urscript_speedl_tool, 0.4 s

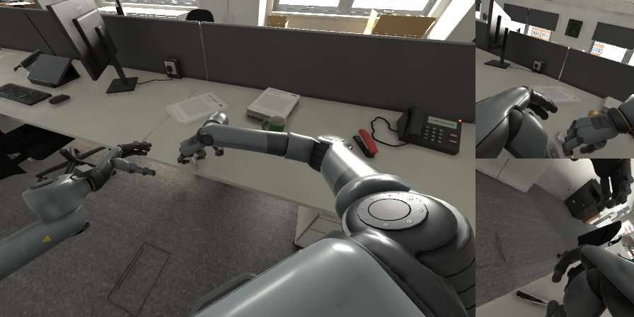R -189 538 467, -11 97 22, -97 -6 -22, 14, tips 17 25 107, 26 68 109, 6 44 75, -13 40 67. L -286 403 353, 73 55 40, 39 14 -91, 88, tips 17 6 124, 28 -99 125, 6 -99 124, -17 -99 121. Camera 1303, 0 75 66, 100 0 0

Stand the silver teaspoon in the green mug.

speedl(in_tool([0.003, -0.002, 0.021, -0.02, -0.01, -0.10]), a=5) # right
rq_move(218) # right
set_thumb([0.000, 0.000, 0.000]) # right
set_index([0.000, 0.000, 0.000]) # right
set_middle([0.000, 0.000, 0.000]) # right
set_ring([0.000, 0.000, 0.000]) # right
speedl(in_tool([-0.002, 0.007, -0.010, -0.01, -0.01, 0.00]), a=5) # left
rq_move(20) # left
set_thumb([0.000, 0.000, 0.000]) # left
set_index([0.000, 0.000, 0.000]) # left
set_middle([0.000, 0.000, 0.000]) # left
set_ring([0.000, 0.000, 0.000]) # left
